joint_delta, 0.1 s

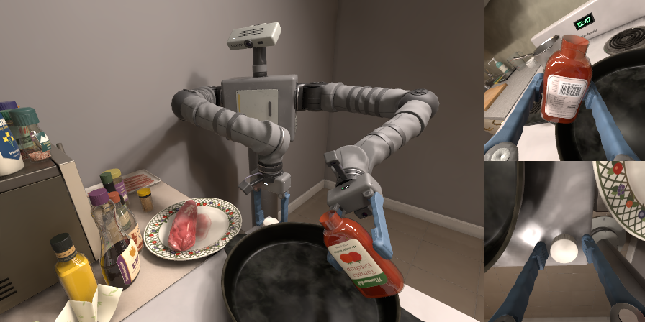R joints 96 -7 -106 64 -104 93 -118, 545 127 16, 0 0 -100, -36 -93 0, 58. L joints 91 55 -108 100 8 -47 -107, 762 305 148, 98 -7 -20, -18 -74 -65, 64. Camera 1093 221 442, -88 -27 -38, -27 96 -6

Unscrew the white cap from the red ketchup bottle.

R514503506505504512496501 L509493484503491472462491
